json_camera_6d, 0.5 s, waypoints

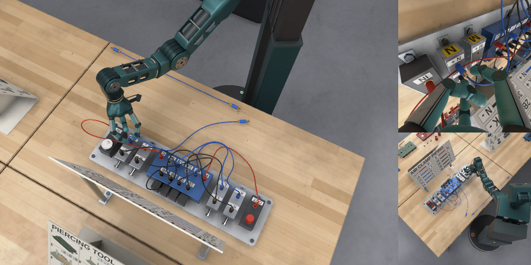R -259 17 1263, 22 90 38, 27 32 -91, 31, tips 0 29 105, 18 11 152, -18 10 152. Base. Camera 1233, 2 -44 -90
{"arm": {"position": [-0.259, 0.017, 1.263], "rotation": [0.938, -0.302, 0.172, 0.268, 0.315, -0.910], "gripper": 0.031, "thumb": [0.000, 0.029, 0.105], "index": [0.018, 0.011, 0.152], "middle": [-0.018, 0.010, 0.152]}, "base": [0.000, 0.000, 0.000]}

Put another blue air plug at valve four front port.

{"arm": {"position": [-0.265, -0.018, 1.237], "rotation": [0.936, -0.266, 0.231, 0.287, 0.195, -0.938], "gripper": 0.030, "thumb": [0.000, 0.029, 0.106], "index": [0.017, 0.010, 0.152], "middle": [-0.017, 0.010, 0.152]}, "base": [0.000, 0.000, 0.000]}
